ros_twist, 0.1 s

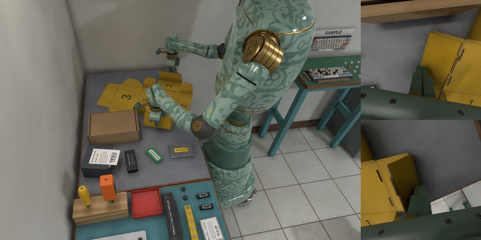R 396 -259 44, 0 9 -100, -1 -100 -9, 0. L 402 141 43, 0 -10 -100, -1 -99 10, 0. Base. Camera 230 1007 990, 5 -69 -72, -99 -13 6

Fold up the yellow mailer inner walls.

right_twist: {linear: {x: 0.001, y: 0.029, z: 0.045}, angular: {x: 0.00, y: 0.00, z: 0.00}}
right_gripper: {position: 0.000}
left_twist: {linear: {x: -0.001, y: -0.026, z: 0.051}, angular: {x: 0.00, y: 0.00, z: 0.00}}
left_gripper: {position: 0.005}
cmd_vel: {linear: {x: 0.000, y: 0.000}, angular: {z: 0.00}}
